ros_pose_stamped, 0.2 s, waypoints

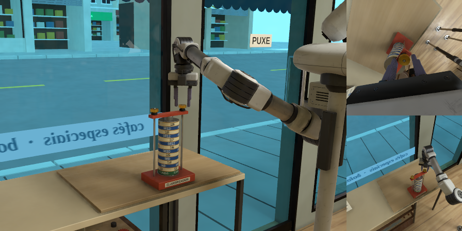R 681 266 323, 0 0 -100, -69 -73 0, 38. Base. Camera -448 1136 583, 79 -58 -21, -59 -81 1
pose: {position: {x: 0.6807, y: 0.2663, z: 0.3229}, orientation: {x: 0.929, y: -0.371, z: 0.002, w: 0.001}}
gripper: {position: 0.0382}
base: {forward: 0.0000, left: 0.0000, turn_left: 0.000}

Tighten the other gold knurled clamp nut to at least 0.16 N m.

pose: {position: {x: 0.6808, y: 0.2666, z: 0.3226}, orientation: {x: 0.967, y: -0.255, z: 0.002, w: 0.000}}
gripper: {position: 0.0222}
base: {forward: -0.0001, left: -0.0001, turn_left: 0.000}
